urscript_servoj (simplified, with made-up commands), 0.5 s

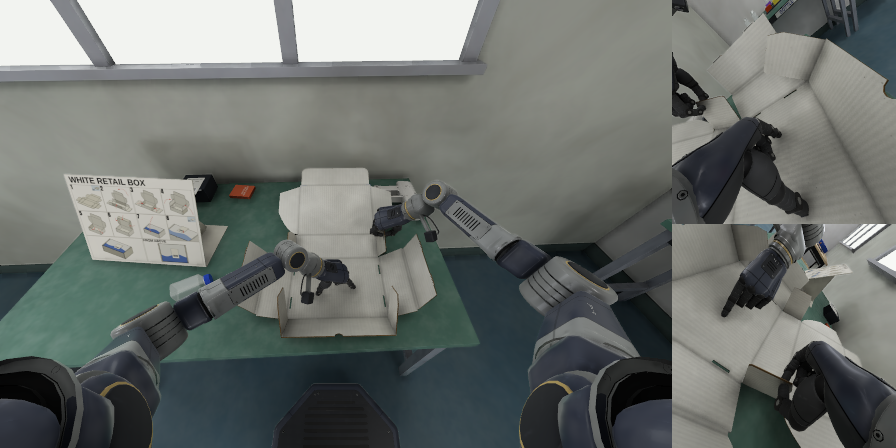R joints 38 66 -82 59 100 -63 -83, 589 -155 858, 22 2 -98, 1 100 2, 0, tips 17 37 106, 19 51 107, 7 43 70, -10 40 62, -20 39 57. L joints 36 44 -90 82 66 -53 -39, 434 -2 773, 1 0 -100, -19 98 0, 71, tips 15 12 123, 15 -104 124, 6 -44 73, -10 -40 65, -21 -39 58. Torso joints 589. Base. Head 0 48. Camera 111 0 1449, 67 0 -75, 0 -100 0
right: servoj([0.6653, 1.1449, -1.4250, 1.0311, 1.7477, -1.0949, -1.4564])
right: rq_move(255)
right: set_thumb([0.017, 0.037, 0.106])
right: set_index([0.019, 0.051, 0.107])
right: set_middle([0.007, 0.043, 0.070])
right: set_ring([-0.010, 0.040, 0.062])
right: set_little([-0.020, 0.039, 0.057])
left: servoj([0.6258, 0.7684, -1.5686, 1.4383, 1.1576, -0.9300, -0.6753])
left: rq_move(66)
left: set_thumb([0.015, 0.012, 0.123])
left: set_index([0.015, -0.104, 0.124])
left: set_middle([0.006, -0.044, 0.073])
left: set_ring([-0.010, -0.040, 0.065])
left: set_little([-0.021, -0.039, 0.058])
set_torso([0.589])
set_base([0.000, 0.000, 0.0000])
set_head([0.0005, 0.8389])

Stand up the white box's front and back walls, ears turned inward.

right: servoj([0.9794, 1.0359, -1.6115, 1.4947, 1.5009, -0.8940, -1.3225])
right: set_thumb([0.019, 0.052, 0.098])
right: set_index([0.022, 0.037, 0.098])
right: set_middle([0.007, 0.043, 0.064])
right: set_ring([-0.010, 0.040, 0.058])
right: set_little([-0.021, 0.040, 0.053])
left: servoj([0.6211, 0.7583, -1.5746, 1.4103, 1.1568, -0.9196, -0.6921])
left: rq_move(75)
left: set_thumb([0.015, 0.009, 0.124])
left: set_index([0.015, -0.102, 0.125])
set_base([0.000, 0.000, -0.0003])
